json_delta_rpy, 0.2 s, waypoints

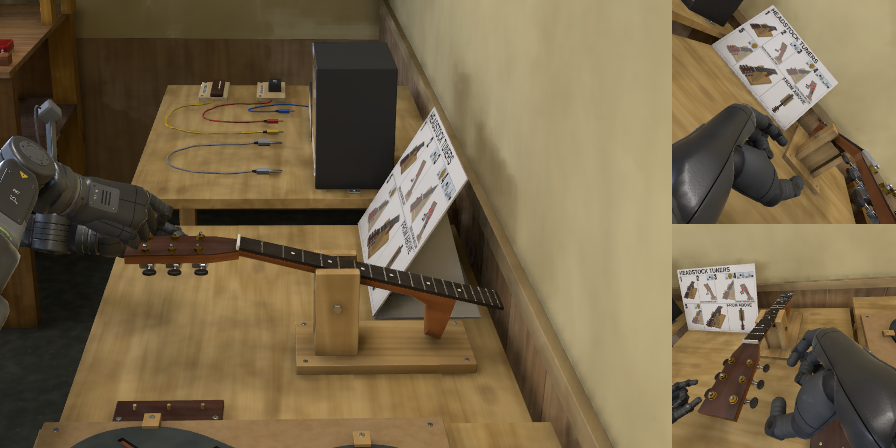R 429 -92 288, 23 66 -71, 94 -33 0, 26, tips 16 19 106, 16 75 108, 6 44 74, -10 40 66, -21 39 60. L 515 158 131, 51 -86 -8, -86 -51 0, 26, tips 15 -18 124, 15 -75 126, 6 -44 74, -10 -40 66, -21 -39 59. Base. Camera 295 -1468 865, 28 88 -39, 96 -30 2

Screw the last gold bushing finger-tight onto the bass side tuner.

{"done": true}
